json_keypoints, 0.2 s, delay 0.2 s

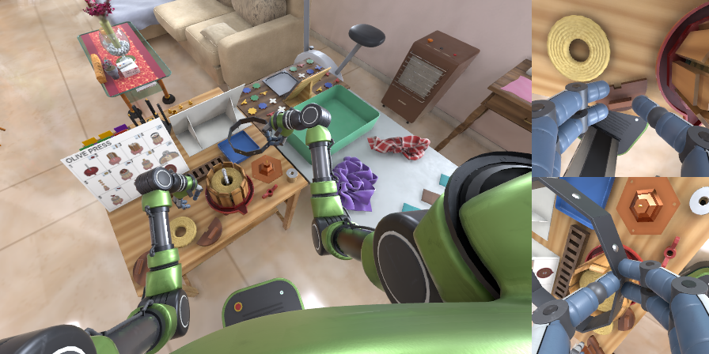R 636 -196 1098, 28 24 -93, -58 -73 -36, 0, tips 0 -7 145, 12 7 146, -12 7 146. L 525 161 980, 3 11 -99, 44 -90 -8, 20, tips 0 19 145, 12 -18 147, -12 -18 147. Base. Camera 100 -20 1757, 49 -14 -86, -28 -96 0
{"right": {"points": [601.7, -224.4, 1209.7, 641.4, -188.9, 1101.7, 629.7, -203.5, 1094.5], "thumb": [0.0, -7.2, 145.0], "index": [11.5, 6.9, 145.9], "middle": [-11.5, 7.0, 145.9]}, "left": {"points": [521.8, 148.2, 1099.2, 534.2, 142.9, 978.2, 516.6, 179.1, 981.6], "thumb": [0.0, 19.3, 145.3], "index": [11.5, -18.2, 146.8], "middle": [-11.5, -18.2, 146.7]}, "base": [0.0, 0.0, 0.000]}

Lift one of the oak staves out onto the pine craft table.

{"right": {"points": [601.9, -232.1, 1214.2, 644.0, -196.7, 1107.0, 632.0, -210.9, 1099.5], "thumb": [0.0, 15.9, 131.1], "index": [11.5, -10.3, 137.3], "middle": [-11.5, -10.0, 137.3]}, "left": {"points": [573.0, 73.9, 1100.1, 581.9, 61.7, 979.3, 557.4, 94.4, 981.1], "thumb": [0.0, 19.5, 145.3], "index": [11.5, -18.6, 147.0], "middle": [-11.5, -18.5, 146.8]}, "base": [-0.1, 0.1, 0.000]}
